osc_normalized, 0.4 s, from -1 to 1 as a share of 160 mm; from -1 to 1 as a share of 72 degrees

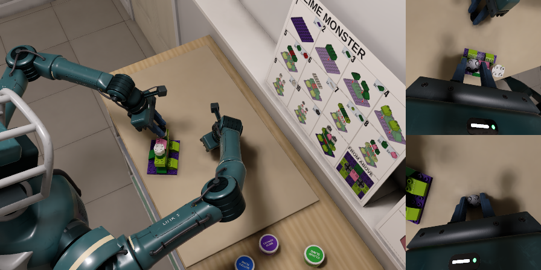R 597 -80 26, 13 41 -90, 95 -31 0, 30. L 485 32 134, 26 -33 -91, -79 -61 0, 31. Base. Camera 2 -597 1242, 41 38 -83, 65 -76 -4

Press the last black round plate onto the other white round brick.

[0.000, 0.000, 0.009, 0.000, 0.000, 0.000, 0.68, -0.001, 0.000, 0.017, 0.000, 0.000, 0.000, 0.16, 0.000, 0.000, 0.000]
